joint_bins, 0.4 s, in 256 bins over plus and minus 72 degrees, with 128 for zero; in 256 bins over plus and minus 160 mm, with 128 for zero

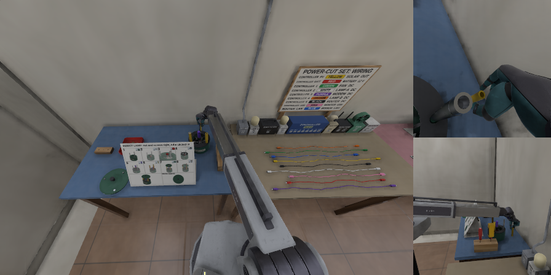R joints -28 81 318 21 -49 -36, 801 465 89, 0 0 -100, 59 81 0, 15, tips 15 24 122, 16 72 123, 6 36 87, -8 31 78, -18 32 70. Torso joints 717. Base. Camera 29 192 893, 62 17 -77, 27 -96 0

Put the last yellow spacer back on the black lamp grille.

128 128 128 128 128 128 16 128 131 128 128 125 128 128 128 128 128 128 128 128 128 128 128 128 128 128
